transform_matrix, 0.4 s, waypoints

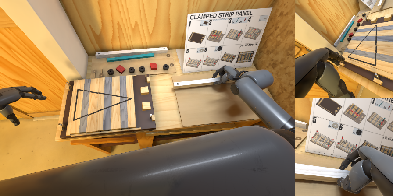R 448 -453 56, 15 29 -94, 92 -40 2, 7, tips 16 30 123, 25 62 124, 6 45 64, -14 43 57. L 400 378 189, 1 0 -100, -78 62 -1, 96, tips 17 13 122, 29 -106 123, 6 -107 125, -18 -107 121. Base. Head -12 63. Camera 111 -13 675, 44 -9 -89, -21 -98 0
right matrix: 0.369 0.917 0.151 0.448 0.869 -0.399 0.294 -0.453 0.330 0.023 -0.944 0.056; gripper: 0.007; thumb: 0.016 0.030 0.123; index: 0.025 0.062 0.124; middle: 0.006 0.045 0.064; ring: -0.014 0.043 0.057
left matrix: -0.620 -0.784 0.011 0.400 -0.784 0.620 0.000 0.378 -0.007 -0.008 -1.000 0.189; gripper: 0.096; thumb: 0.017 0.013 0.122; index: 0.029 -0.106 0.123; middle: 0.006 -0.107 0.125; ring: -0.018 -0.107 0.121
base: 0.000 0.000 0.000
head: -0.209 1.102

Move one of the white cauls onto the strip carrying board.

right matrix: 0.401 0.906 0.133 0.447 0.860 -0.422 0.288 -0.453 0.317 -0.001 -0.948 0.039; gripper: 0.000; thumb: 0.018 0.038 0.121; index: 0.024 0.054 0.122; ring: -0.013 0.043 0.057
left matrix: -0.620 -0.784 0.010 0.400 -0.784 0.620 0.000 0.378 -0.006 -0.008 -1.000 0.189
head: -0.211 1.099
